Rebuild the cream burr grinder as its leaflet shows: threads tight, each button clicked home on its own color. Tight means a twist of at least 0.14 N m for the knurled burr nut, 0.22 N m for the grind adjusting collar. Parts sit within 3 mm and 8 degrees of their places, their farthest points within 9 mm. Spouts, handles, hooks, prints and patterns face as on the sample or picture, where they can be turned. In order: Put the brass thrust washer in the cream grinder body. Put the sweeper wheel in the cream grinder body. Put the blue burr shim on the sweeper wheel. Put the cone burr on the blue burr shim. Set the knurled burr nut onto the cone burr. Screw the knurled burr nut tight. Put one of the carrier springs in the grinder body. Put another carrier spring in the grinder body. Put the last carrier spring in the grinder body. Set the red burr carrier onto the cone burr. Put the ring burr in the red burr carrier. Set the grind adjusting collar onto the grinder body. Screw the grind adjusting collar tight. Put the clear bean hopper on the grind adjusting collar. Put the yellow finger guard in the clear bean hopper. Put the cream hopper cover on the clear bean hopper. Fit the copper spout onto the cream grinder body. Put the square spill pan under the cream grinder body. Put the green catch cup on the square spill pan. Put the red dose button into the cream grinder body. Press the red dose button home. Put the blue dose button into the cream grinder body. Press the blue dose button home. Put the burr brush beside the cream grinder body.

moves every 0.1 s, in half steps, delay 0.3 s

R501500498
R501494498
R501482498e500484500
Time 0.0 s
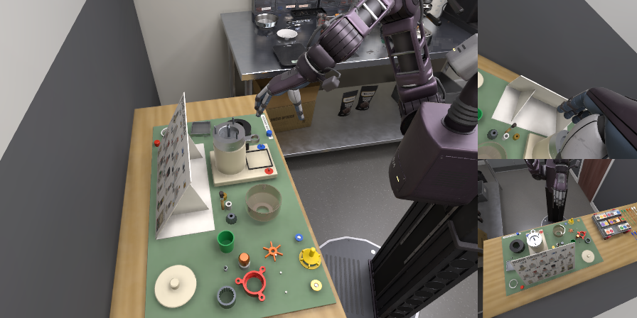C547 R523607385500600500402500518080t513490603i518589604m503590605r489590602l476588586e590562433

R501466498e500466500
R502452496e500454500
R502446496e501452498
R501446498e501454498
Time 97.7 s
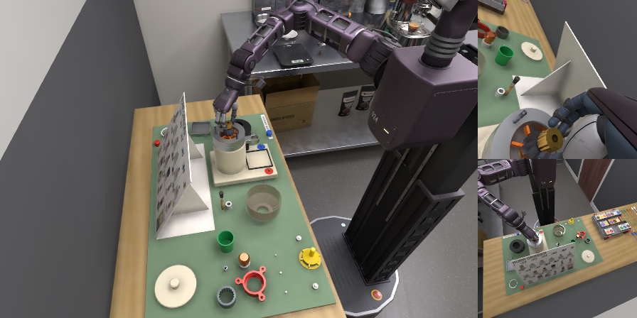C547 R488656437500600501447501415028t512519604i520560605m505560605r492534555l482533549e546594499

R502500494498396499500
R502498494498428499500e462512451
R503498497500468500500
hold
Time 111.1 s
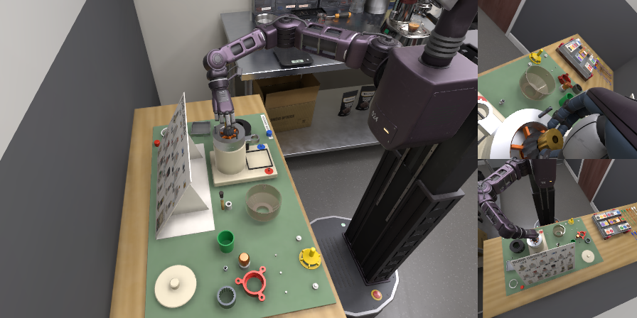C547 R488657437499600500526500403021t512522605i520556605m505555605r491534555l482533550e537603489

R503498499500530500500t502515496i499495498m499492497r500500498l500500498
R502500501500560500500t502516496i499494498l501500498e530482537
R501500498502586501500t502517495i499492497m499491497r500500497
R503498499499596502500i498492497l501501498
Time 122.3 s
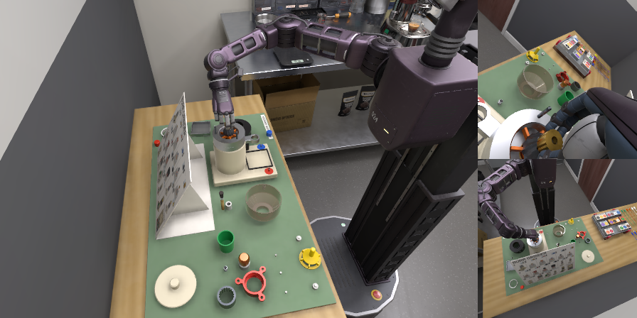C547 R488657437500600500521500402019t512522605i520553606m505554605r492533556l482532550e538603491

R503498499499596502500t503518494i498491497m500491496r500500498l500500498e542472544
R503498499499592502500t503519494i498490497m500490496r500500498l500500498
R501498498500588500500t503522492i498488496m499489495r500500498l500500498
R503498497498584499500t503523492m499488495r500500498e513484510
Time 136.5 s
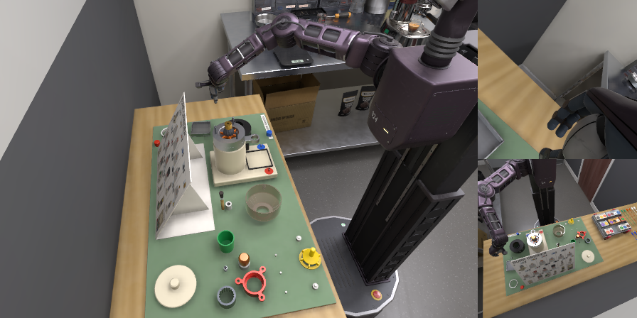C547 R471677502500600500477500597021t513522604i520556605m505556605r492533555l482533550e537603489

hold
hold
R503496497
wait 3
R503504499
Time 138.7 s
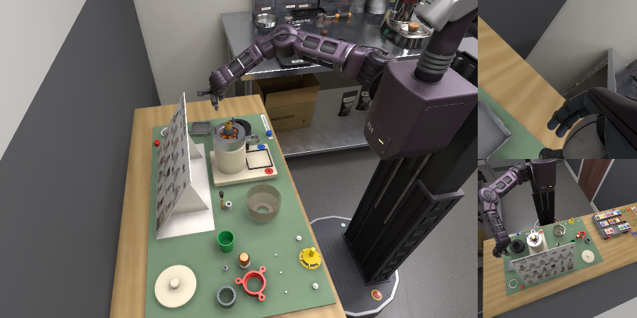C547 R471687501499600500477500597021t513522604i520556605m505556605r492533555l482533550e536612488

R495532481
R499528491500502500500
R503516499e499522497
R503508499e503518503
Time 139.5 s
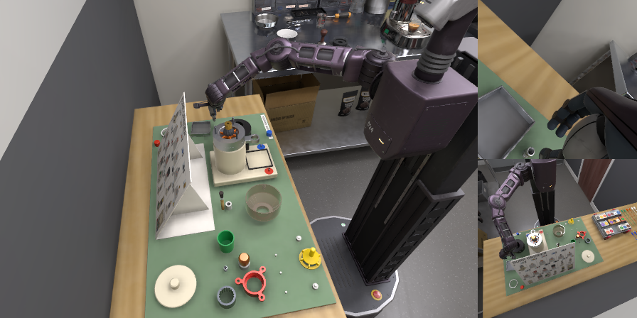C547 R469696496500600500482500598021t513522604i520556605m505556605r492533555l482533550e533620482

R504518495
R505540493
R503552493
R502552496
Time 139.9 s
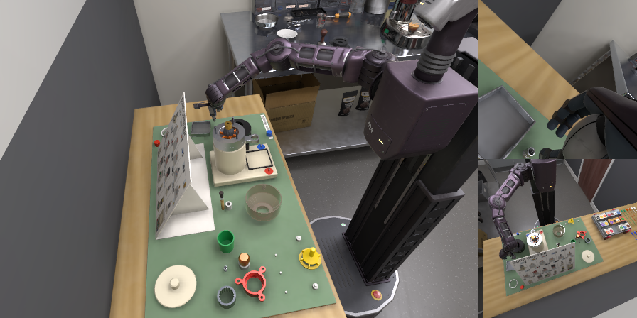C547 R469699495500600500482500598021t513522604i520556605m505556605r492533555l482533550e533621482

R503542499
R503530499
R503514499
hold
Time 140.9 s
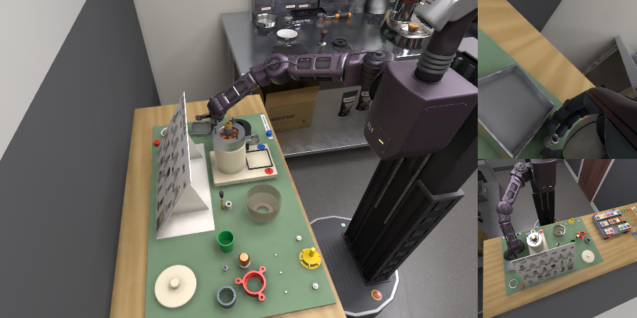C547 R469710495500600500482500598021t513523604i520556605m505556605r492533555l482533550e532630477

Rt500503500i500495500m500495500
Rt500503500i500495500m500495500
Rt500503500i500495500m500495500
Rt500499500i500494500m500499500
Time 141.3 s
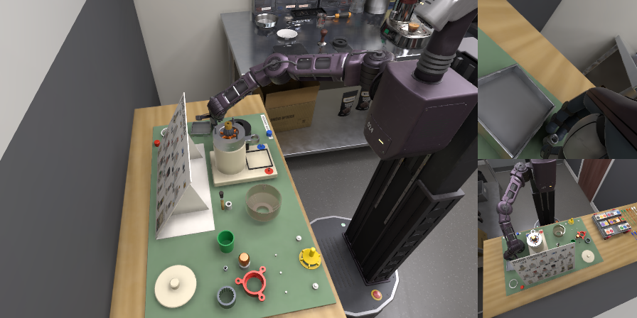C547 R469710495500600500482500598010t513527604i520550605m505550605r492533555l482533550e532630477

Rt500502499i499499499m500499499l500500499
Rt500505498i499499498m500498498r500501498l500500498
Rt500507499i499499499m500497499r500500498
Rr500500498l501500498
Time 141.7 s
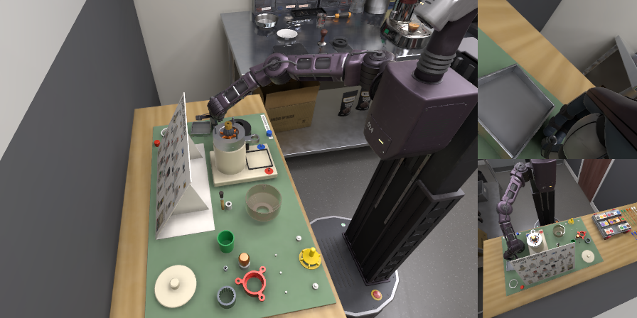C547 R469710495500600500482500598006t513527605i521546606m505547606r492533555l482533550e532630477

Rr500500498l501501498
Ri499497499
hold
R503496499
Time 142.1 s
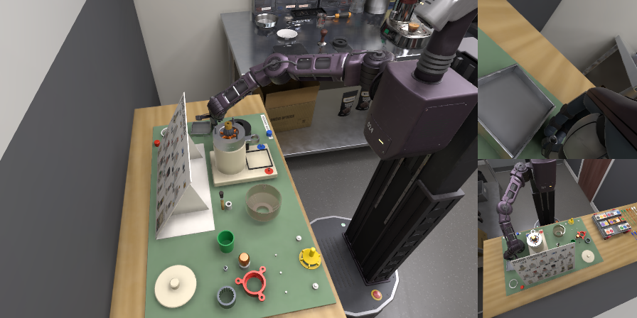C547 R469710495500600500482500598005t513529605i520547606m505547606r492534553l482533548e532630477

R503484499
R502468494500498500500
R504448484500492500500
R506432470500484500500
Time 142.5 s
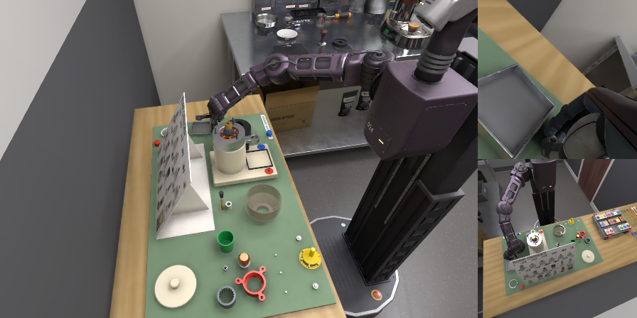C547 R469709495500600500482500598005t513529605i520547606m505546606r492534552l483534547e532629478

R509418449500474500500
R511412433500466500500
R511412424500462500500
R512416420501460498500e513442516
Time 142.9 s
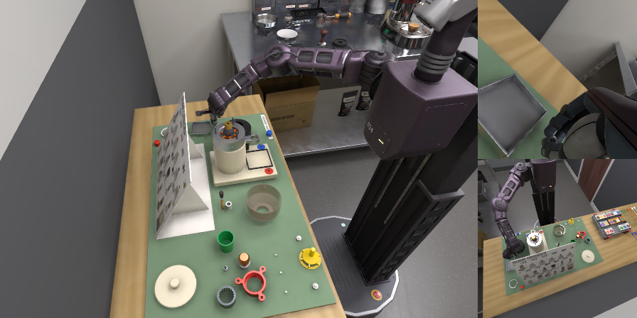C547 R469699491500600500474500597005t513528605i520547606m505546606r492534552l483534547e534619484

R511422422501460498500
R512426425500460500500
R512426427498458499500
R512426427498458499500
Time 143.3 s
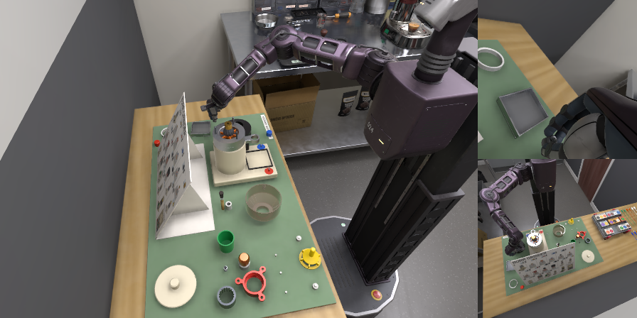C547 R471682476500600500450500586005t513528605i520547606m505546606r492534552l483534547e536608488

R512426425499460497500
R511424422501460498500e505460493
R512422420500460500500e503456488
R513422419500460500500e503448482
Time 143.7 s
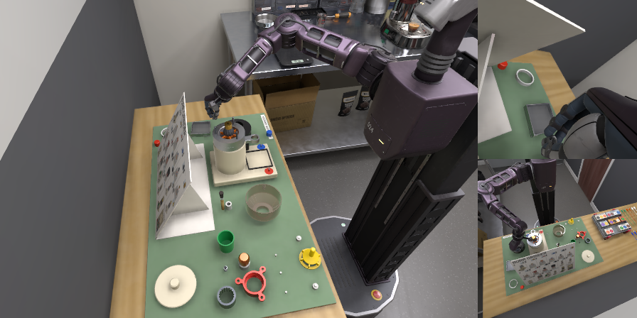C547 R473667462500600500427500568005t513528605i520547606m505546606r492534552l483534547e538600489

R511430422500466500500e500448474
R510442430500474500500e498458473
R509468443498482499500e496478479
R507492457498488499500
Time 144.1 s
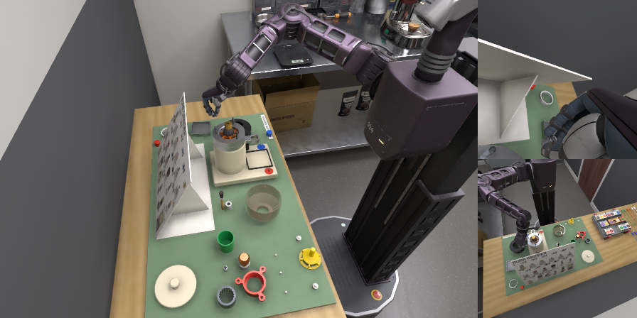C547 R475651446500600500411500545005t513528605i520547606m505546606r492534552l483534547e539590485

R506514476500492500500
R504524491500496500500
R503522497
R503512499
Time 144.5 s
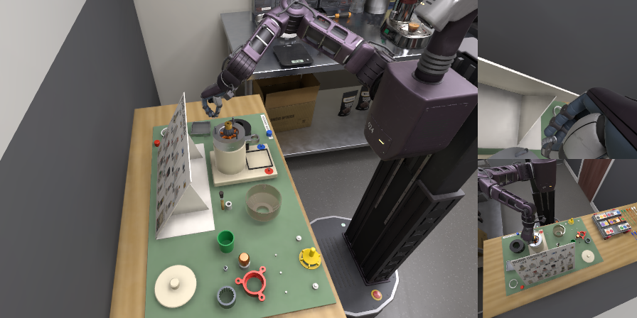C547 R477646435500600500406500534005t513528605i520547606m505546606r492534552l483534547e537588481

hold
hold
hold
R501502498
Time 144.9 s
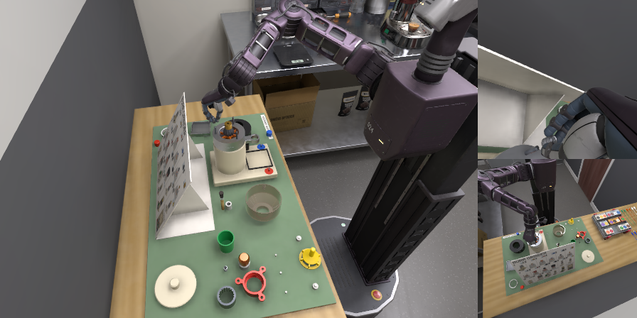C547 R477650435500600500406500533005t513528605i520547606m505546606r492534552l483534547e537589481

R503506499
R503510499
R504510500
R504512500
R503512499
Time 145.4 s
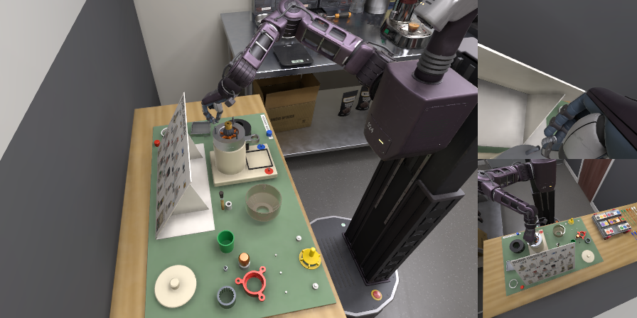C547 R477651435500600500406500533005t513528605i520547606m505546606r492534552l483534547e537590481

R503512499
R501510498
R503510499
R503510497
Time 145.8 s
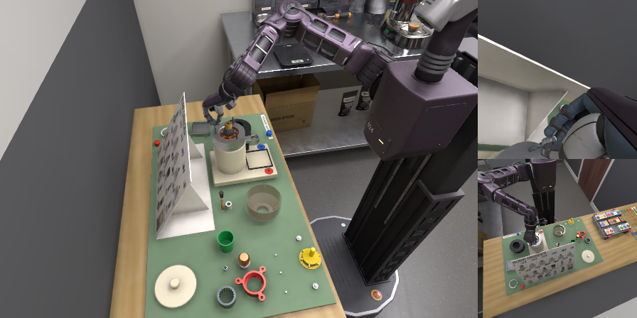C547 R477654435501600500406501534005t513528605i520547606m505546606r492534552l483534547e536591482

R503512497
R501512498
R501510498
R503510499
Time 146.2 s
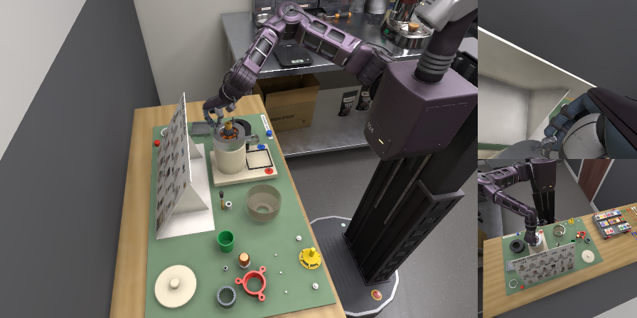C547 R477656435501600500406501534005t513528605i520547606m505546606r492534552l483534547e536593481

R503510499
R503512499
R503512499
R503512499e497502497
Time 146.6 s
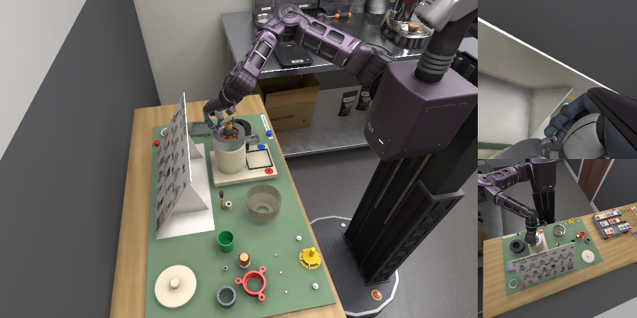C547 R477658435501600500406501533005t513528605i520547606m505546606r492534552l483534547e535594481

R503510499e499498497
R503510499
R503508499
hold
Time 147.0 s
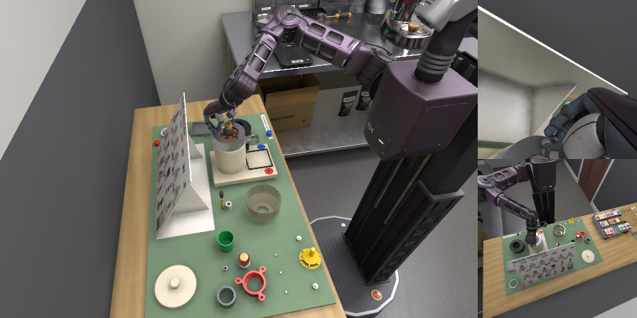C547 R477661435501600500406501534005t513528605i520547606m505546606r492534552l483534547e535594481

hold
Rt501503499i500499500m500498499
Rt500501500i500499500m500499500
Rt500498500i500502500m500502500
Rt500496500i500504500m500504500
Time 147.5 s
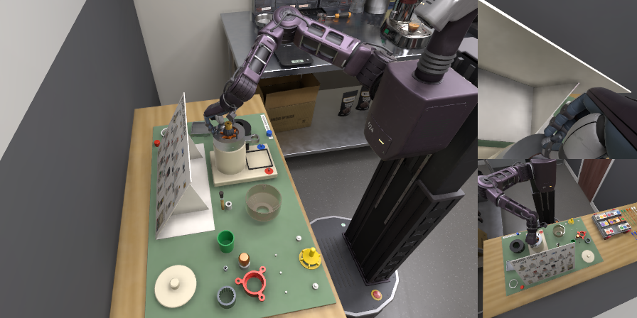C547 R477662435501600500406501534006t513528605i520547606m505546606r492534552l483534547e535595481

Rt500493500i500508500m500509500r500500501
Rt500495500i500508500m500508500r500500502l500500501
Rt500499500i500504500m500505500l500499502
Rr500500502l500499502
Rr500500502
R503498497l500500501
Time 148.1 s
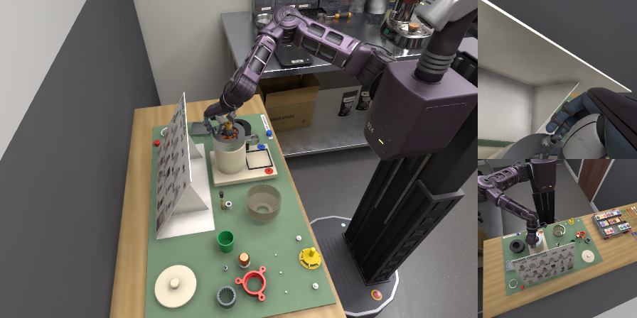C547 R477663435501600500406501534020t513522605i520555606m505555606r492534553l482534547e535595481

R503496497l500500501
R503496497
R503492497
R503482497
R503468497
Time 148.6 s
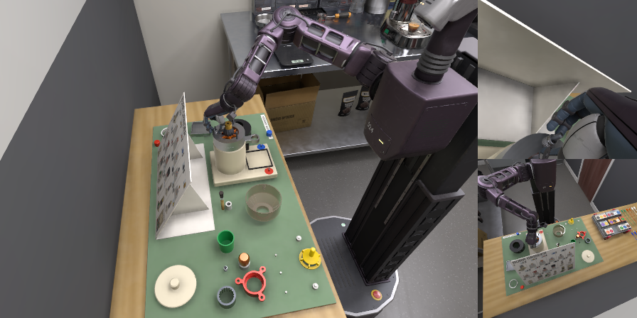C547 R477662435501600500406501534019t513523605i520555606m505555606r492534555l482533550e535595481

R503458499
R503460499
R503476499
hold
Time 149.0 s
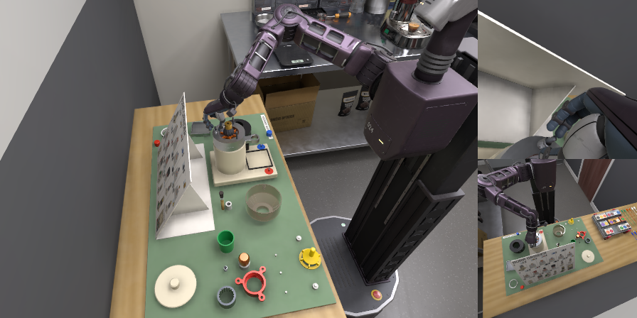C547 R477657435500600500406500533019t513523605i520555606m505555606r492534555l482533550e536592481

hold
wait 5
R508484477500494500500t500499500i500501500m500501500
R514470456500490500500
R526462439499484502500e499472478
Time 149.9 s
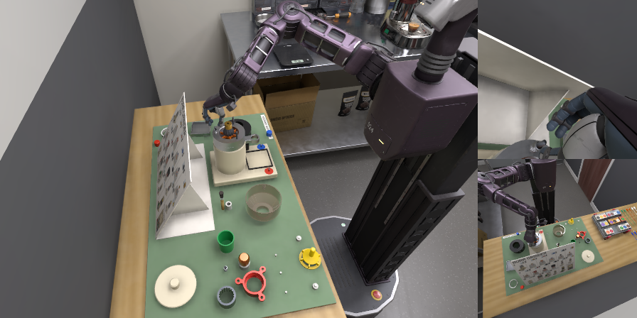C547 R477654435501600500406501534019t513523605i520555606m505555606r492534555l482533550e536591482

R535468434499480502500
R546486437500478500500
R554508445500476500500
R562534457500474500500
